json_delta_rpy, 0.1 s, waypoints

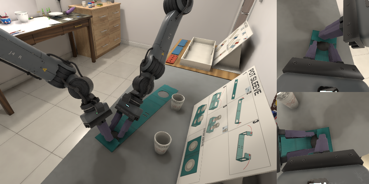R 228 -205 24, 58 0 -81, -1 -100 -1, 0. L 226 -163 21, 0 -73 -68, -100 0 0, 40. Base. Camera 523 -430 513, -48 64 -60, 77 63 5

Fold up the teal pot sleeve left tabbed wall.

{"right": {"position": {"x": -1.7, "y": -5.9, "z": 29.9}, "rotation": {"roll": -0.3, "pitch": 0.2, "yaw": 0.0}}, "left": {"position": {"x": -2.7, "y": 6.2, "z": -10.1}, "rotation": {"roll": 1.9, "pitch": 0.2, "yaw": 0.3}}, "base": {"forward": 0.0, "left": -0.1, "turn_left": 0.0}}
